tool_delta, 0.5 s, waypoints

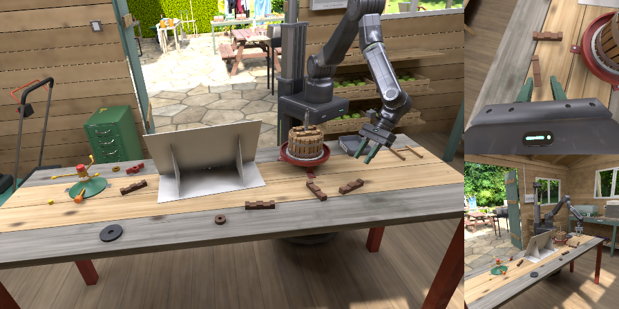R 438 553 884, -52 82 -25, -43 0 90, 35. Base. Camera 663, -3 50 87, 100 7 0

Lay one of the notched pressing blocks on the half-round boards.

R484482523504500496500
